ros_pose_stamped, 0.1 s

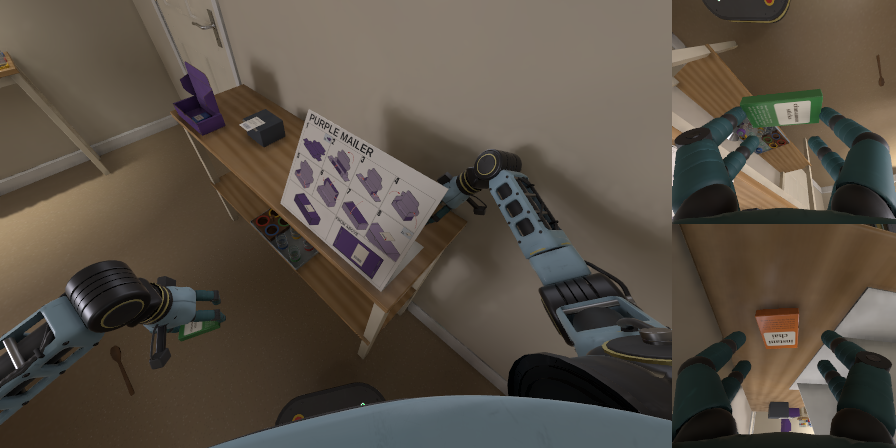R 550 -376 861, 32 31 -90, -69 73 0, 78, tips 18 -48 131, 19 47 131, -19 47 131, -19 -47 131. L 348 231 894, 20 -5 -98, -1 100 -5, 74, tips 19 44 131, 19 -47 131, -19 -37 131, -19 36 131. Base. Head -12 53. Camera 126 -15 1424, 59 -12 -80, -20 -98 0
right_pose: {position: {x: 0.5503, y: -0.3761, z: 0.8613}, orientation: {x: -0.360, y: 0.905, z: 0.085, w: 0.210}}
right_gripper: {position: 0.0782}
right_thumb: {thumb_x: 0.0184, thumb_y: -0.0475, thumb_z: 0.1311}
right_index: {index_x: 0.0186, index_y: 0.0469, index_z: 0.1313}
right_middle: {middle_x: -0.0186, middle_y: 0.0470, middle_z: 0.1309}
right_ring: {ring_x: -0.0186, ring_y: -0.0469, ring_z: 0.1311}
left_pose: {position: {x: 0.3478, y: 0.2307, z: 0.8938}, orientation: {x: -0.007, y: 0.995, z: -0.026, w: 0.099}}
left_gripper: {position: 0.0743}
left_thumb: {thumb_x: 0.0187, thumb_y: 0.0438, thumb_z: 0.1307}
left_index: {index_x: 0.0186, index_y: -0.0466, index_z: 0.1308}
left_middle: {middle_x: -0.0186, middle_y: -0.0368, middle_z: 0.1311}
left_ring: {ring_x: -0.0186, ring_y: 0.0365, ring_z: 0.1310}
base: {forward: 0.0000, left: 0.0000, turn_left: 0.000}
head: {pan: -0.201, tilt: 0.921}

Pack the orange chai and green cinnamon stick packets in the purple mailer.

right_pose: {position: {x: 0.5647, y: -0.3690, z: 0.8586}, orientation: {x: -0.360, y: 0.906, z: 0.082, w: 0.208}}
right_gripper: {position: 0.0789}
right_thumb: {thumb_x: 0.0184, thumb_y: -0.0478, thumb_z: 0.1310}
right_index: {index_x: 0.0186, index_y: 0.0473, index_z: 0.1313}
right_middle: {middle_x: -0.0186, middle_y: 0.0475, middle_z: 0.1308}
right_ring: {ring_x: -0.0186, ring_y: -0.0472, ring_z: 0.1311}
left_pose: {position: {x: 0.3478, y: 0.2306, z: 0.8939}, orientation: {x: -0.007, y: 0.995, z: -0.027, w: 0.098}}
left_gripper: {position: 0.0593}
left_thumb: {thumb_x: 0.0187, thumb_y: 0.0408, thumb_z: 0.1307}
left_index: {index_x: 0.0186, index_y: -0.0403, index_z: 0.1309}
left_middle: {middle_x: -0.0186, middle_y: -0.0388, middle_z: 0.1311}
left_ring: {ring_x: -0.0186, ring_y: 0.0385, ring_z: 0.1310}
base: {forward: 0.0000, left: -0.0001, turn_left: 0.000}
